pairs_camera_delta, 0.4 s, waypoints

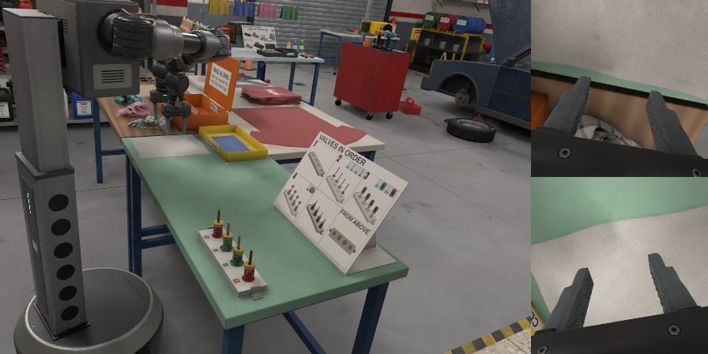R -375 -189 1772, -11 91 41, -88 10 -46, 56. L -466 -273 1931, -11 91 41, -88 10 -46, 56. Base. Camera 697, 11 -91 -41

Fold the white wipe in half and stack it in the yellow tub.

R: position x=-9 y=+81 z=+35 | L: position x=-9 y=+82 z=+35 | base forward=+0 left=+0 turn_left=+0.0
